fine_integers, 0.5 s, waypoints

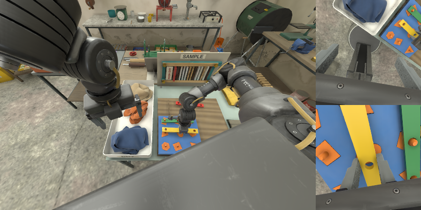R 327 -280 91, 0 0 -100, 91 -42 -1, 31. L 317 20 480, 0 0 -100, 0 -100 0, 110. Camera 118 -26 789, 54 -22 -81, -38 -93 0
32719,-28043,9091,-26461,-16832,16,3137,31687,2027,48011,31414,17,-2,11000

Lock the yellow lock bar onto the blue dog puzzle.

32627,-27804,8599,-26085,-17405,18,2346,31657,1925,48023,31419,15,1,11000
